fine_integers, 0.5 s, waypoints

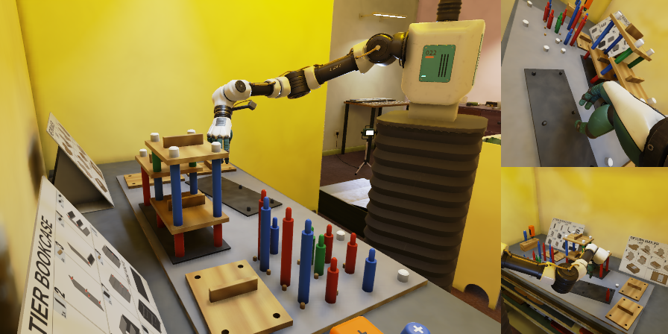R 419 -559 140, 0 4 -100, 88 48 2, 31, tips 15 24 124, 24 70 125, 6 69 125, -10 41 65, -21 39 59. Base. Camera 1281 143 450, -79 -54 -30, -57 82 1
41901,-55912,13974,-15910,-26909,-497,3087,1487,2376,12437,2404,6979,12546,601,6947,12517,-980,4081,6531,-2149,3881,5950,0,0,0

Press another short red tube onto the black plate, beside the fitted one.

50519,-38854,13476,-14148,-27957,-174,3107,1563,2339,12431,2404,6880,12546,603,6930,12511,-981,4035,6561,-2129,3887,5890,8,-3,2
